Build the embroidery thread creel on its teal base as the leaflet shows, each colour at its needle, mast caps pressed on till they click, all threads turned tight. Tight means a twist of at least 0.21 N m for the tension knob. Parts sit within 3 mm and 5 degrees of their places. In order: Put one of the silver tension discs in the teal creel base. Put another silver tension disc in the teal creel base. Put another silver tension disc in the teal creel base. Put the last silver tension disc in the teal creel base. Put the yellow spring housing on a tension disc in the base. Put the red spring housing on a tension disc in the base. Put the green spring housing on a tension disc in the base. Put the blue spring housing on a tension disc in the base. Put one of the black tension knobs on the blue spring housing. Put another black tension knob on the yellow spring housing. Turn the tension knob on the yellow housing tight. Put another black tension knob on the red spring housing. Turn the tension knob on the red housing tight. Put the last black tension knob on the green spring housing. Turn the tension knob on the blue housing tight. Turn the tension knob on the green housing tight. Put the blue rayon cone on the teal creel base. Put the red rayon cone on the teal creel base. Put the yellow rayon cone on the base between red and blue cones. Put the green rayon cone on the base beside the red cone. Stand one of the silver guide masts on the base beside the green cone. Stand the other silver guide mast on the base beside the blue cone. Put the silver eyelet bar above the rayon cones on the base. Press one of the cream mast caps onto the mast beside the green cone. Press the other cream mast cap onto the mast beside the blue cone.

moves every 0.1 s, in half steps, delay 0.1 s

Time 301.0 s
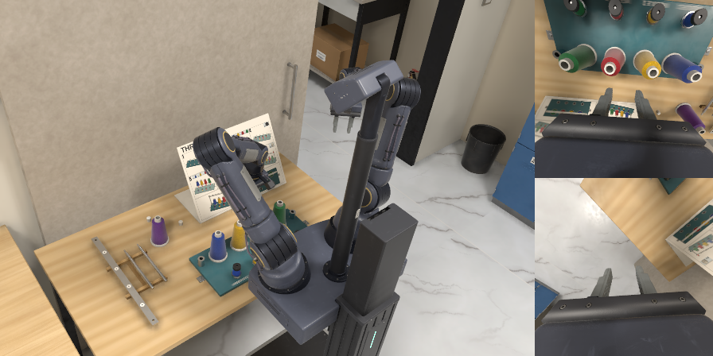C540 R586792672500600500400500502043e610705602 L497819593497600505422501438041e475715533

L398502450486500492500
L399504451487500490500
R503498497 L399506451487500490500
L399508448486500492500
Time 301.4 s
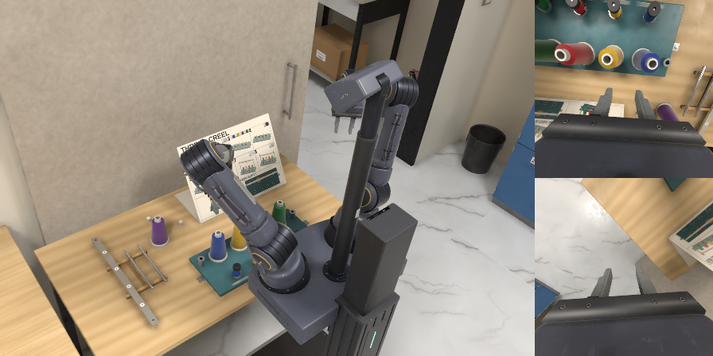C540 R587793673500600500400500502043e609705603 L475820583504600496422501438041e468717521

L401510450486500492500
L402512451487500490500
L398514450486500489500e462534490
L401514452487500490500e460540495
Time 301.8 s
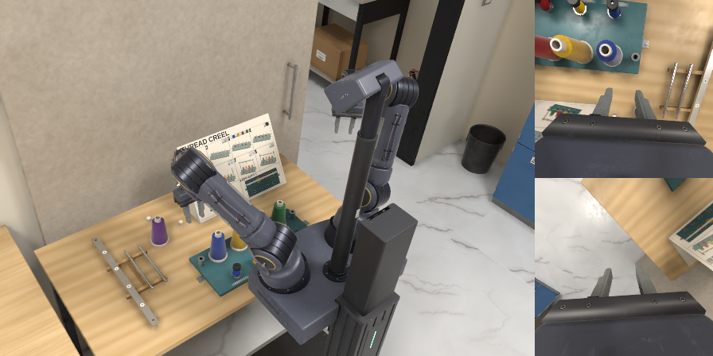C540 R587793673500600500400500502043e609705603 L453822573512598486422501438041e463721517

L402518451486500492500e460542500
L404522452486500492500
L404526452487500490500
L405532454489500492500
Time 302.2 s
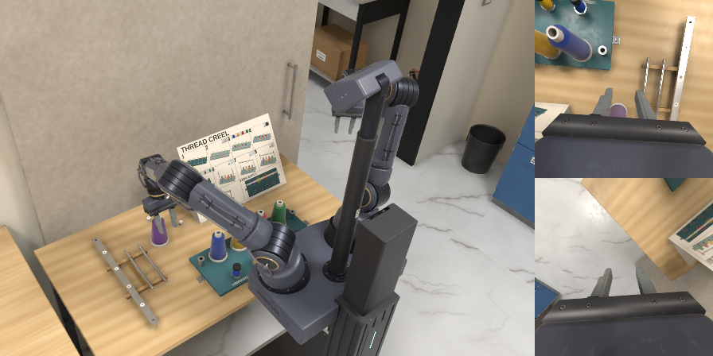C540 R587793673500600500400500502043e610705603 L432826563520595476422501437041e454730517

L408538454487500493500
L414548457486500492500
R501500499 L425558462486500492500
L448562473490500493500
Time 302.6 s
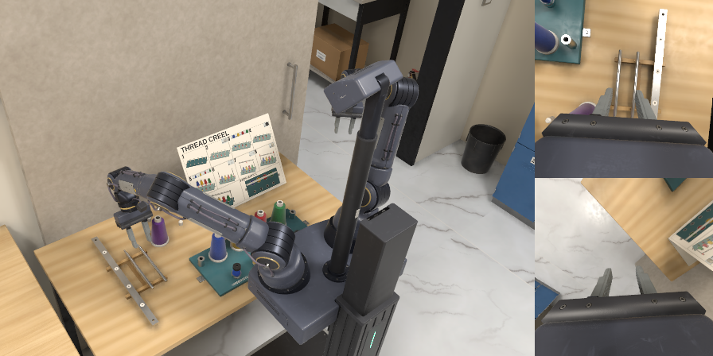C540 R587793673500600500400500502043e610705603 L412836553527590467422501437041e445744521

L473558485493500496500
L490532493496500499500
L499510499
hold
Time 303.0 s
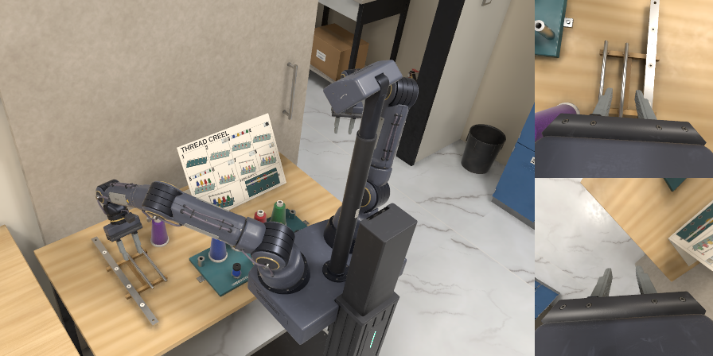C540 R587793673500600500400500502043e610705603 L406845550531588463422501437041e440757525

hold
hold
hold
L503498500e497506497
L504498501
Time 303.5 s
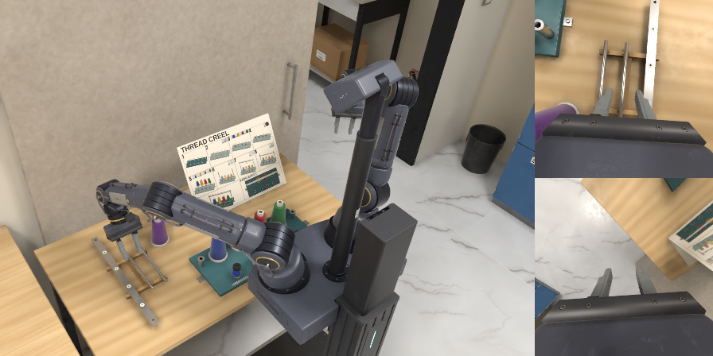C540 R587793673500600500400500502043e610705603 L406845550530588463422500437041e440757525

hold
hold
hold
L503514497500502500500
